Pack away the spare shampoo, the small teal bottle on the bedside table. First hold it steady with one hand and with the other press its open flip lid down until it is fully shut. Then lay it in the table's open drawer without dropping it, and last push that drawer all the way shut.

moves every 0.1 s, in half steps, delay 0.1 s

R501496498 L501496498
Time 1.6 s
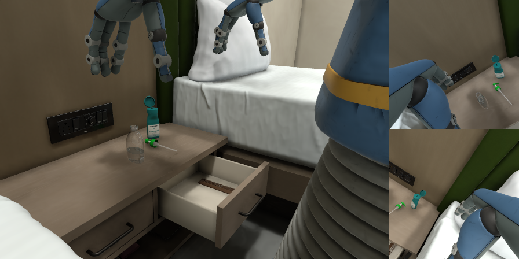C520 R544513509500600500418500557154t526483696i537667699m507668700r478668694e594341482 L469521419500600500582500443154t526517696i537333699m507332700r478331694e486354356

hold
Ri501500500m501500500r500484502
Ri503500500m502500500r500434490
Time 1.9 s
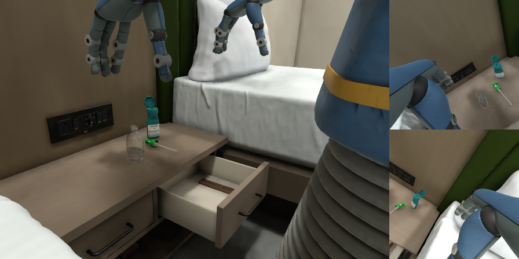C520 R544513509500600500418500557154t526483696i537667699m507668700r478668694e594341482 L469521419500600500582500443154t526517696i537333699m507332700r478331694e486354356

Ri504500500m503500500r502406454
Rm503500500r504419417
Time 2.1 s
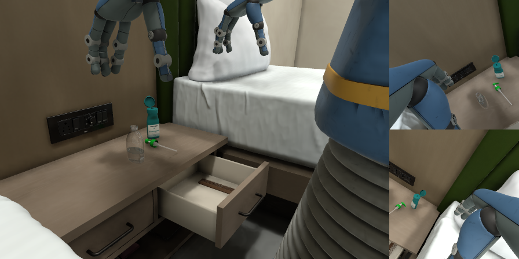C520 R544513509500600500418500557154t526483696i539667699m508668700r478624692e594341482 L469521419500600500582500443154t526517696i537333699m507332700r478331694e486354356

Ri502501500r504462425
hold
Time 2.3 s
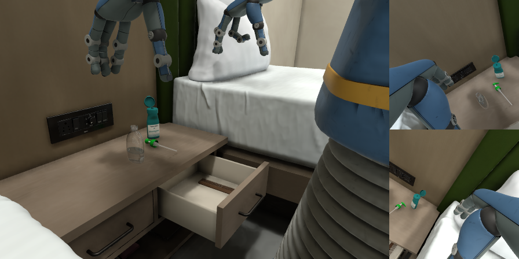C520 R544513509500600500418500557154t526483696i541667699m510668700r481566631e594341482 L469521419500600500582500443154t526517696i537333699m507332700r478331694e486354356

Rr500500488
Rr500500497
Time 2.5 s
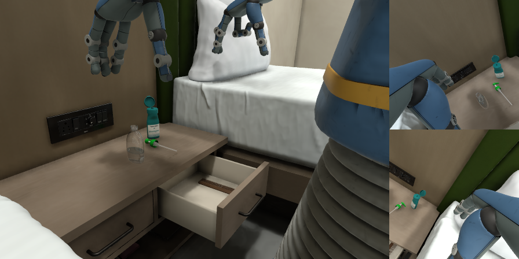C520 R544513509500600500418500557154t526482696i542668698m511668700r482565608e594341482 L469521419500600500582500443154t526517696i537333699m507332700r478331694e486354356

Lt511494502i500495498m500498500
Lt559458501i503476489m500486498r499494498
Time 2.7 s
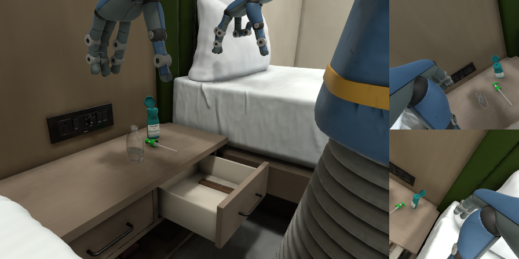C520 R544513509500600500418500557154t526482696i542668698m511668700r482565607e594341482 L469521419500600500582500443154t527517696i537333698m507332700r478331694e486354356

Lt592411480i506455473m500464493r498481493
Lt582371447i509446461m501445481r494454477
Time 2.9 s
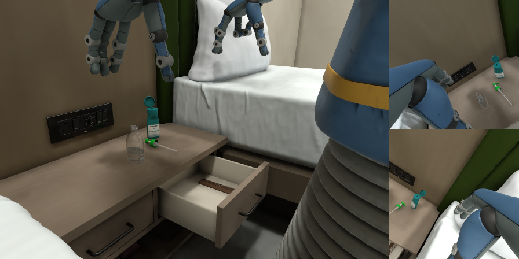C520 R544513509500600500418500557154t526482696i542668698m511668700r482565607e594341482 L469521419500600500582500443148t563497700i538321694m507324699r477328693e486354356

Lt519362425i507463470m501442468r494453474
Lt474400440i504480481m501468478r494462472
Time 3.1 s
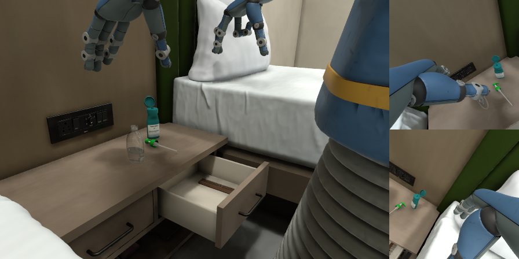C520 R544513509500600500418500557154t526482696i542668698m511668700r482565607e594341482 L469521419500600500582500443099t629411665i544288672m507285688r474298680e486354356

L501498496t470452471i502491490m500484485r497486487
Lt483487494i501494494r499496496
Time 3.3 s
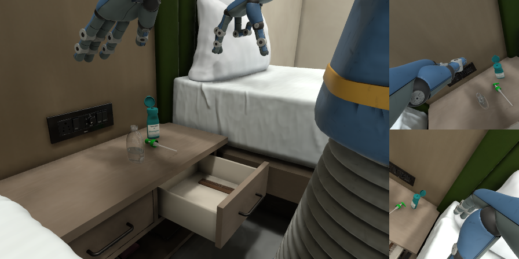C520 R544513509500600500418500557154t526482696i542668698m511668700r482565607e594341482 L469521419500600500582500443047t606344624i546280665m508263670r471276663e486354356

Lt494506511i503507506m500534522r501519515
Lt486518522i504521517m500626526r505591532
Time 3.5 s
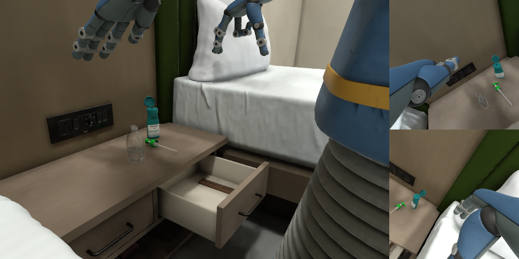C520 R544513509500600500418500557154t526482696i542668698m511668700r482565607e594341482 L469521419500600500582500443045t598340622i546278663m508260668r470275662e486354356

Lt474528526i504538526m501669467r510654489
Lt464529518i503528517m502630411r510639424
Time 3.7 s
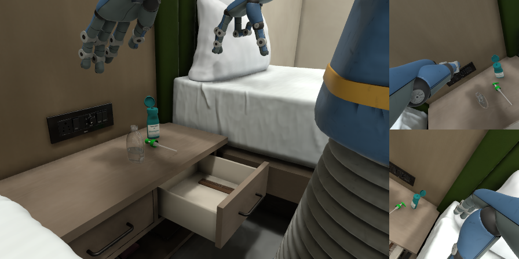C520 R544513509500600500418500557154t526482696i542668698m511668700r482565607e594341482 L469521419501600499582499443004t589351639i549296679m508344701r473331691e486354356

Lt472516508i501515507m501552413r507573405
Lt486510503i501503500r502513440
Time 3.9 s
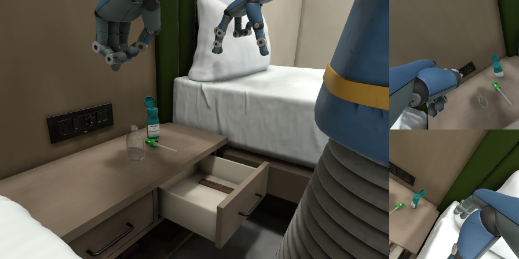C520 R544513509500600500418500557154t526482696i542668698m511668700r482565607e594341482 L469521419501600499582499443000t565369650i550321694m509436626r481439631e486354356

Lt496505502i500501499m500499489
Rt500501500i500496501m500499500 Lt499501498r500499495
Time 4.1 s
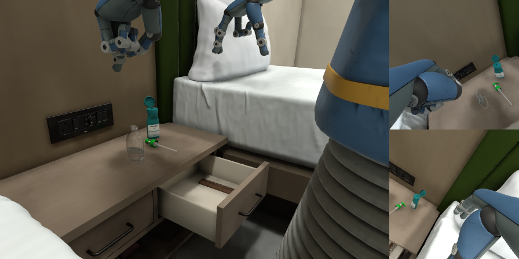C520 R544513509500600500418500557154t526482696i542668698m511668700r482565607e594341482 L469521419500600500582500443000t557373651i550326696m509436606r482440598e486354356

R491500495499504504500t500509502i500488501m500491500 Lt500502500
R477504492494508511500t500513502i500486501m500488500 Lt500501500i501496497
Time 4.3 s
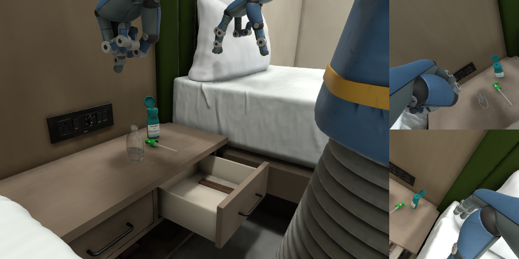C520 R544513509500600500418500557154t526482696i542665699m511667700r482565607e594341482 L469521419500600500582500443000t556375651i549329697m509435603r482440596e486354356

R460512487491516520500t500514502i500488500m500488500 Lt499501500
R445518486485522529500i500489500m500488500
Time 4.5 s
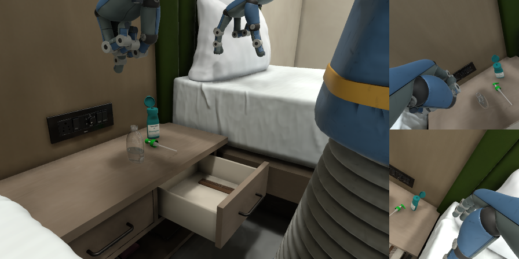C520 R542514509497600498419499559139t526491698i542654700m511658700r482565607e594342483 L469521419500600500582500443000t557376652i550330698m509435603r482439595e486354356

R436522483483526534500i500489500m500488500
R430522481481528535500i500489500m500488500
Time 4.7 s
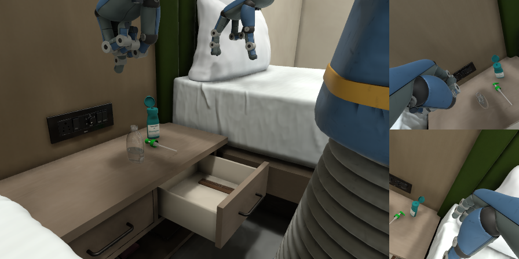C520 R537516508490599494423496564125t527499701i541647700m511651700r482565607e596345486 L469521419500600500582500443000t556376652i550331698m509435603r482439595e486354356

R428524480480528537500t500502498i500489500m500488500
R428524482482528538500t500507499i500489500m500488500
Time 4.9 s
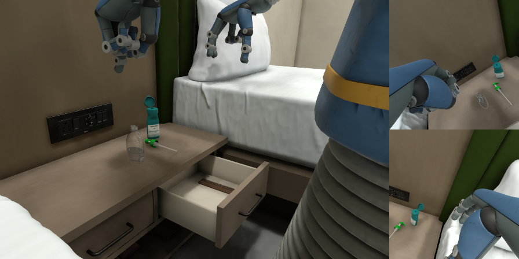C520 R531518506480598490429492570118t527498699i541640700m511644700r482565607e598351491 L469521419500600500582500443000t556376652i550331698m509435603r482439595e486354356

R427524479482528538500t500509499i500489500m500488500
R427524479482528538500t500510500i500488500m500488500
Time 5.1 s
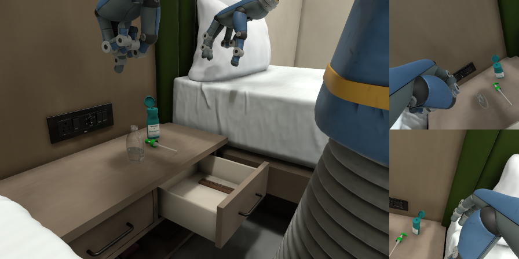C520 R524520504470595487435490575105t527503698i541633700m511636700r482565607e600357496 L469521419500600500582500443000t556376652i550331698m509435603r482439595e486354356

R427526479479530539500t500511500i500489500m500488500
R427526479479530539500t500512500i500495500m501495500
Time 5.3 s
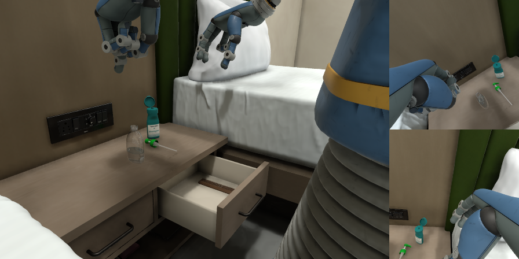C520 R518522503460591485442488581092t527509698i541626700m511628700r482565607e601365500 L469521419500600500582500443000t556376652i550331698m509435603r482439595e486354356

R427528478479530539500t500511500i500496500m501495500
R427528478481528540500t500511500m500497500
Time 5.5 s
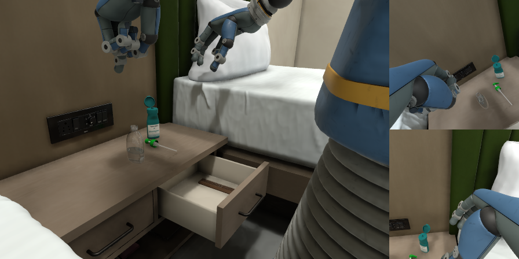C520 R511524501450585484450487586080t527517698i541622700m511624700r482565607e602373504 L469521419500600500582500443000t556376652i550331698m509435603r482439595e486354356

R428528476482528538500t500511500 L502504511
R425528477481528540500t500504499i500497499m500497499r500500499 L508512537503500499500e499530521
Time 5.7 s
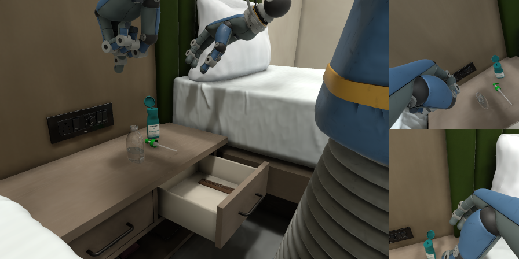C520 R505526499441579484459487590072t527523698i541621700m511622700r482565607e601383506 L469521419500600500582500443000t556376652i550331698m509435603r482439595e486354356

R426530475479528539500t500502500i501500500m500499500r500499500 L514524567503500497500e485554524
R426530475479528539500t500503500i500498500m500498500r500500499 L519534594506500496500e481572529
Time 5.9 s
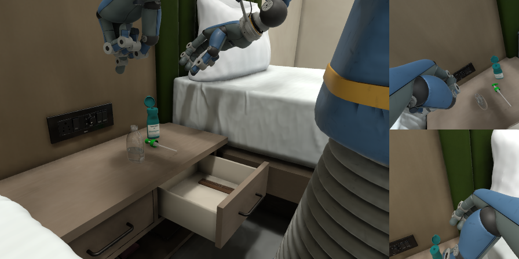C520 R499528498432572485467488594067t527527698i541619699m511620699r482565606e599392508 L469522422500600500582500443000t556376652i550331698m509435603r482439595e486355357

R424534474480528537500t500509500i500497500m500496500r500501496 L523540611506500496500e472592530
R425538472480528537500t500502500i500499500m500499500r500501500 L524542620508500496500e475600533
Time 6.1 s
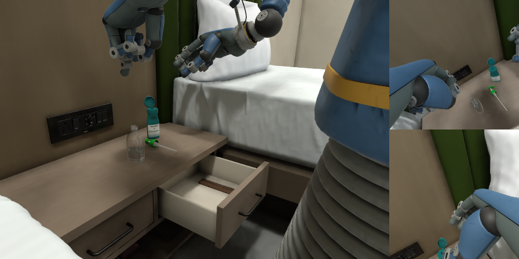C520 R492530496424564487475491596065t527528698i542619700m511619699r482564606e597402508 L471526430502600501582499443000t556376652i550331698m509435603r482439595e485359359

R430560476482528536500i500502500m500502500r500500502 L525542624510500497500e470610529
R439588482484526532500r500499503 L523544623510500497500e474616529
